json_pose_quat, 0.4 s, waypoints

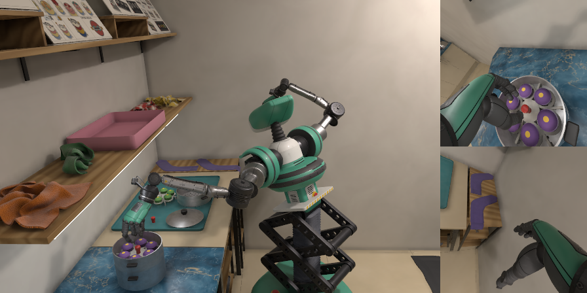R 418 -325 344, 1 0 -100, 100 0 1, 96, tips 15 -12 123, 21 106 124, 4 106 125, -13 107 122, -28 104 102. L 193 835 174, 3 2 -100, 5 -100 -2, 31, tips 15 -24 125, 23 -70 126, 6 -70 126, -10 -40 65, -22 -40 59. Base. Camera -886 1450 885, 67 -68 -31, -73 -68 -8
{"right": {"position": [0.418, -0.325, 0.344], "rotation": [0.005, 0.708, 0.706, 0.003], "gripper": 0.096, "thumb": [0.015, -0.012, 0.123], "index": [0.021, 0.106, 0.124], "middle": [0.004, 0.106, 0.125], "ring": [-0.013, 0.107, 0.122], "little": [-0.028, 0.104, 0.102]}, "left": {"position": [0.193, 0.835, 0.174], "rotation": [0.008, -1.000, -0.023, -0.014], "gripper": 0.031, "thumb": [0.015, -0.024, 0.125], "index": [0.023, -0.070, 0.126], "middle": [0.006, -0.070, 0.126], "ring": [-0.010, -0.040, 0.065], "little": [-0.022, -0.040, 0.059]}, "base": [0.000, 0.000, 0.000]}

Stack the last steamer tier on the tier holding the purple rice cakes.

{"left": {"gripper": 0.051, "thumb": [0.015, -0.010, 0.127], "index": [0.023, -0.086, 0.128], "middle": [0.006, -0.082, 0.128], "ring": [-0.010, -0.037, 0.078], "little": [-0.021, -0.038, 0.063]}}
